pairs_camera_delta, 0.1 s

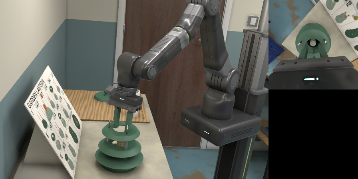R -44 130 1145, -14 96 26, -84 -26 49, 37. Base. Camera 1478, 9 -94 -34

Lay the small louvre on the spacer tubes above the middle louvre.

position x=-1 y=+15 z=+5 rotation rx=+0.0 ry=+0.0 rz=+0.0 grip=+8 | base forward=+0 left=+0 turn_left=+0.0
